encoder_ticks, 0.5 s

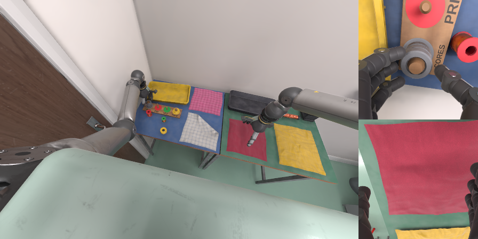R joints 88 51 -115 95 -64 -3 136, 513 -326 124, 0 1 -100, 100 -4 0, 126, tips 0 -75 145, 23 74 147, 0 74 147, -23 74 147. L joints 34 9 15 59 -15 -91 0, 651 379 73, 5 -1 -100, -100 -3 -5, 48, tips 0 31 145, 23 -25 146, 0 -35 147, -23 -25 146. Torso joints 865. Base. Camera 123 15 777, 51 11 -85, 22 -98 0
3053,2628,744,3130,1323,2011,3596,126,0,-75,145,23,74,147,0,74,147,-23,74,147,2438,2145,2217,2716,1879,1010,2043,48,0,31,145,23,-25,146,0,-35,147,-23,-25,146,865,0,0,2048

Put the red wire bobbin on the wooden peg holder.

3053,2627,744,3128,1323,2011,3596,126,0,-75,145,23,74,147,0,74,147,-23,74,147,2312,2090,2244,2945,1860,892,2048,60,0,40,145,23,-37,146,0,-38,147,-23,-37,146,865,0,0,2048
